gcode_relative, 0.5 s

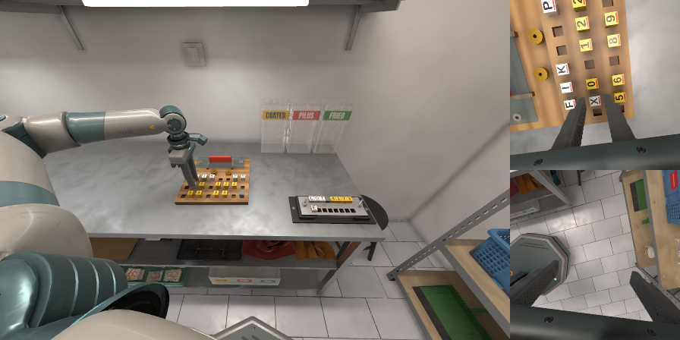R 338 -498 238, 0 0 -100, 0 -100 0, 128. L 481 469 65, 1 0 -100, -92 -40 0, 33. Base. Head 24 41. Camera 130 34 550, 69 31 -66, 41 -91 0

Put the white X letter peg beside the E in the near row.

T2 G91 G1 X0.9 Y-0.7 Z-22.4
